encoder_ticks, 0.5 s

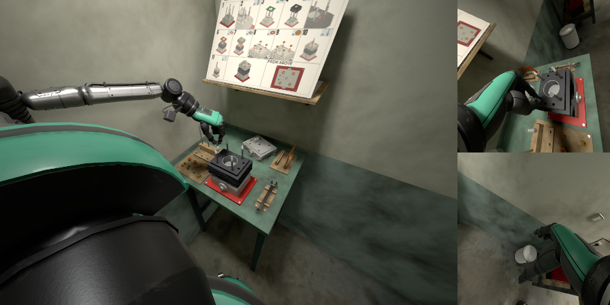R joints -4 78 50 114 84 -98 15, 377 -440 403, 0 0 -100, 100 0 0, 96, tips 15 -12 123, 21 106 124, 4 106 125, -13 107 122, -28 104 102. L joints 62 111 -70 113 132 -49 -62, 366 420 209, 10 -4 -99, -67 74 -9, 0, tips 15 -37 125, 16 -56 126, 6 -45 65, -10 -42 58, -21 -41 53. Torso joints 315. Base. Head 45 39. Camera 86 60 553, 51 54 -66, 70 -71 -4
2004,2938,2612,3346,3006,935,2220,96,15,-12,123,21,106,124,4,106,125,-13,107,122,-28,104,102,2757,3310,1255,3335,3552,1491,1341,0,15,-37,125,16,-56,126,6,-45,65,-10,-42,58,-21,-41,53,315,0,0,2048,2557,2496

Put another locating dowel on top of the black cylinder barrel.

2004,2938,2612,3346,3006,935,2220,96,15,-12,123,21,106,124,4,106,125,-13,107,122,-28,104,102,2764,3187,1301,3288,3545,1358,1264,0,16,-42,123,17,-49,124,6,-44,68,-10,-41,60,-22,-41,55,315,0,0,2048,2558,2495
